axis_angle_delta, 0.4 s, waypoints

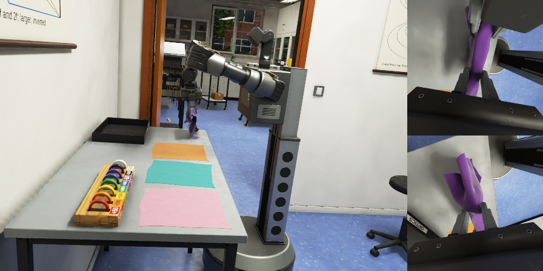R 414 -70 150, -14 23 -96, -99 4 16, 26. L 418 19 150, -16 -21 -96, -99 5 15, 25. Base. Camera 546 1766 464, -11 -96 -25, -99 9 9

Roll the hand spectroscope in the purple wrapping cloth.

right position: 2.4 -0.1 -2.3; rotation: 0.05 -1.00 0.00 2.1; gripper: 2.1
left position: 2.4 -0.1 -2.3; rotation: -0.14 -0.99 0.00 2.1; gripper: 2.1
base: 0.0 0.0 0.0
